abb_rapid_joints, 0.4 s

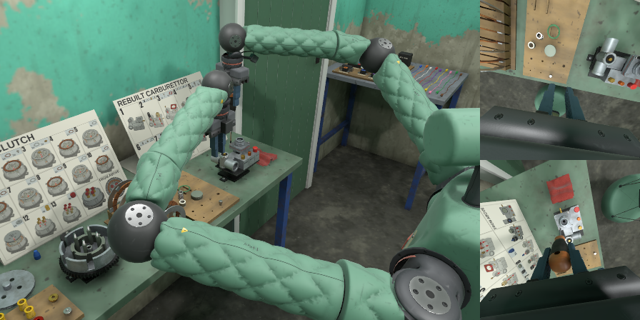R joints 123 32 -104 85 116 -96 -33, 824 -132 1112, 1 0 -100, -99 10 -1, 31. L joints 104 32 -82 101 -76 102 -109, 733 45 1027, 0 0 -100, 0 -100 0, 21. Torso joints 452. Base. Camera 49 835 1626, 52 -68 -52, -79 -61 2
T_ROB_R: MoveAbsJ [123.0,31.9,-104.1,85.3,116.4,-95.9,-32.6], vmax, fine, tool0;
T_ROB_R: g_MoveTo 31.3;
T_ROB_L: MoveAbsJ [104.0,31.6,-81.8,100.7,-75.5,102.4,-108.6], vmax, fine, tool0;
T_ROB_L: g_MoveTo 20.8;
Set_torso [451.8];
Set_base [0.0,0.0,0.0];

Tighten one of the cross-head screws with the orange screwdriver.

T_ROB_R: MoveAbsJ [126.9,30.7,-110.5,85.3,120.5,-92.3,12.0], vmax, fine, tool0;
T_ROB_R: g_MoveTo 0.0;
T_ROB_L: MoveAbsJ [104.0,31.6,-81.7,100.6,-75.5,102.5,-108.7], vmax, fine, tool0;
Set_torso [450.8];
